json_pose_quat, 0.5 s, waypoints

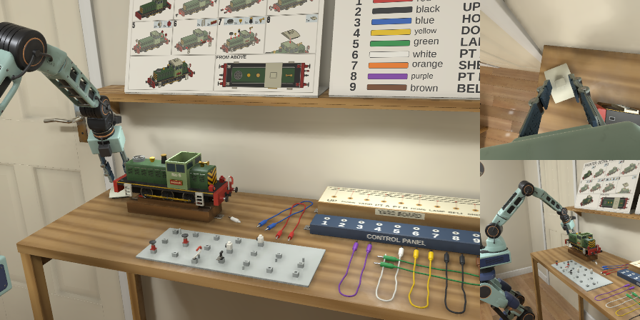R 674 33 868, 42 14 -90, 38 -92 3, 44. Base. Camera -535 -928 1376, 87 38 -31, 39 -92 -5
{"arm": {"position": [0.674, 0.033, 0.868], "rotation": [0.030, -0.955, -0.194, -0.224], "gripper": 0.044}, "base": [0.000, 0.000, 0.000]}

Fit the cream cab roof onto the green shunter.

{"arm": {"position": [0.673, 0.033, 0.860], "rotation": [0.057, -0.945, -0.248, -0.207]}}
